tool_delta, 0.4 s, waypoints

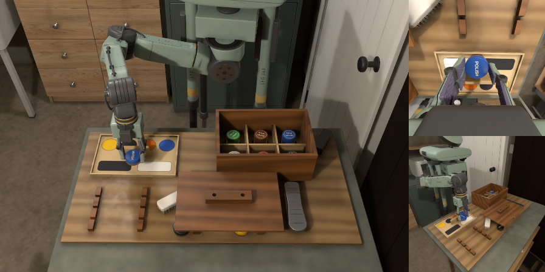R -223 987 872, -1 100 -1, -100 -1 1, 47. Base. Camera 1097, -1 72 69, 100 1 0

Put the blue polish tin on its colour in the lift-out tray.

R394422500501499501491
